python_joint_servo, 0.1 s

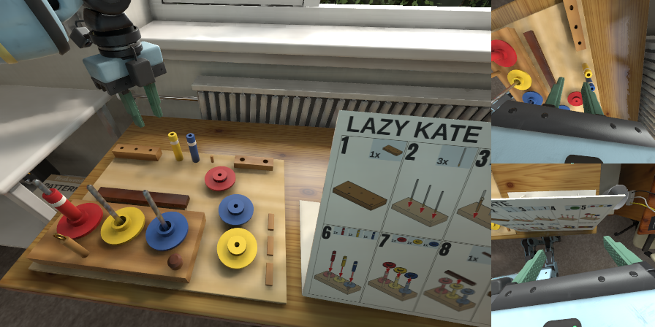R joints 49 115 28 110 -48 115 -147, 320 -418 343, 0 0 -100, 0 -100 0, 110. L joints 145 27 -97 74 105 -96 97, 617 178 168, -1 0 -100, 78 -63 -1, 34. Torso joints 247. Base. Head -3 46. Camera 242 -4 408, 69 -3 -72, -5 -100 0
right.servo_j([0.860, 2.013, 0.489, 1.919, -0.846, 2.014, -2.560])
right.gripper.move(0.110)
left.servo_j([2.528, 0.476, -1.695, 1.286, 1.841, -1.677, 1.696])
left.gripper.move(0.034)
torso.move(0.247)
base.move(0.000, 0.000, 0.000)
head.move(-0.049, 0.807)

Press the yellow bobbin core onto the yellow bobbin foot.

right.servo_j([0.861, 2.013, 0.489, 1.920, -0.845, 2.014, -2.559])
left.servo_j([2.461, 0.399, -1.703, 1.179, 1.797, -1.627, 1.661])
